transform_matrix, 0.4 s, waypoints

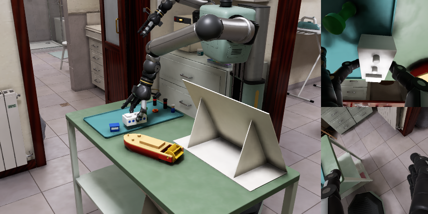R 372 -468 302, 68 4 -73, -15 -97 -20, 126, tips 0 -75 145, 23 74 147, 0 74 147, -23 74 147. L 597 242 59, 36 8 -93, -19 98 0, 48, tips 0 34 144, 23 -90 139, 0 -31 146, -23 -93 138. Base. Camera 900 1587 654, -28 -88 -37, -95 30 1
right matrix: 0.718 -0.154 0.679 0.372 -0.246 -0.968 0.040 -0.468 0.651 -0.196 -0.733 0.302; gripper: 0.126; thumb: 0.000 -0.075 0.145; index: 0.023 0.074 0.147; middle: 0.000 0.074 0.147; ring: -0.023 0.074 0.147
left matrix: -0.911 -0.193 0.365 0.597 -0.178 0.981 0.075 0.242 -0.372 0.003 -0.928 0.059; gripper: 0.048; thumb: 0.000 0.034 0.144; index: 0.023 -0.090 0.139; middle: 0.000 -0.031 0.146; ring: -0.023 -0.093 0.138
base: 0.000 0.000 0.000

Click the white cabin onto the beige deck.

right matrix: 0.717 -0.154 0.680 0.372 -0.246 -0.969 0.039 -0.467 0.653 -0.195 -0.732 0.302
left matrix: -0.932 0.000 0.362 0.619 -0.006 1.000 -0.014 0.303 -0.362 -0.015 -0.932 0.094; gripper: 0.033; thumb: 0.000 0.017 0.140; index: 0.023 -0.080 0.144; middle: 0.000 -0.005 0.138; ring: -0.023 -0.088 0.139
base: 0.000 0.000 -0.001
